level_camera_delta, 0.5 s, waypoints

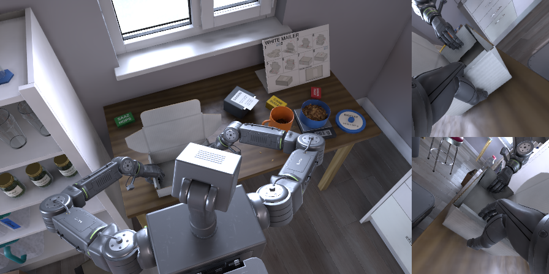R -14 1199 702, 1 100 0, -97 1 -24, 56, tips 13 5 105, 18 74 105, 3 74 105, -11 74 102, -23 76 91. L -255 1235 635, 2 100 1, -96 2 -29, 11, tips 13 -30 103, 18 -53 105, 3 -54 105, -11 -54 102, -24 -54 92. Base. Camera 1261, -3 82 57, 100 3 0

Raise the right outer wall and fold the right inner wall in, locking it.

R494506500500499501496t500505500i500501500m500499501r500495500l500495500 L499507499498500500489t501488495i500508497m500503499r500502500l500501500
